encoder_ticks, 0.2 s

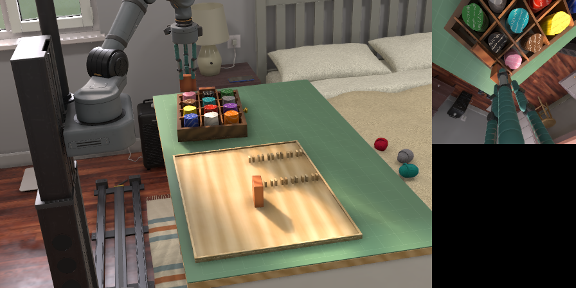R joints -76 27 41 77 -17 71 35, 384 498 140, -1 6 -100, -12 -99 -6, 37. Torso joints 799. Base. Camera 158 -1614 861, 14 89 -44, 98 -18 -5
1186,2355,2511,2921,1856,2857,2445,37,799,0,0,2048

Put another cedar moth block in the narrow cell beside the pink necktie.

1185,2355,2516,2921,1859,2850,2447,31,799,0,0,2048
